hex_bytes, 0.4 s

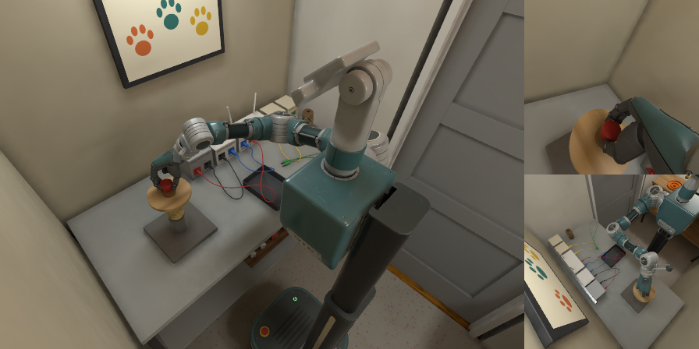R -284 703 612, -7 98 -19, -97 -2 23, 25, tips 15 26 124, 25 67 125, 6 65 125, -10 43 56, -22 41 51. Base. Camera 961, 2 73 69, 100 -2 0

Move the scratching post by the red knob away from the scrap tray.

8208187C87E48117EAAE17E76EC84681C8B182880589982D800800800800800800800800800
